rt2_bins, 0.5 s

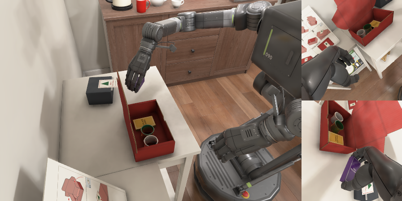R 590 -184 887, 20 -10 -98, 55 83 3, 79, tips 16 2 125, 21 95 126, 4 95 125, -13 95 122, -28 92 108. L 410 240 916, -4 -17 -98, -97 26 0, 34, tips 15 -22 125, 21 -72 126, 4 -72 126, -12 -72 122, -27 -74 109. Base. Camera 736 518 1444, -20 -71 -68, -96 27 0

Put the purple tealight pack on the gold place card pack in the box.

0 135 155 127 130 126 55 85 128 128 128 128 128 128 128 128 128 128 128 128 128 128 128 128 128 128 128 128 128 162 128 128 128 128 128 128 128 128 128 128 128 128 128 128 128 128 128 128
